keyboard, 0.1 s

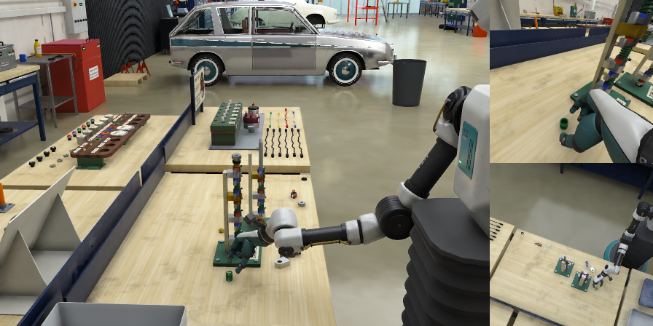R -42 792 1354, -45 86 -22, -44 0 90, 27, tips 15 17 125, 15 76 125, 7 43 75, -10 40 66, -22 39 60. Base. Camera 1587, 0 32 95, 100 1 0

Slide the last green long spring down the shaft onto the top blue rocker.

> a1 f1 s1 x1
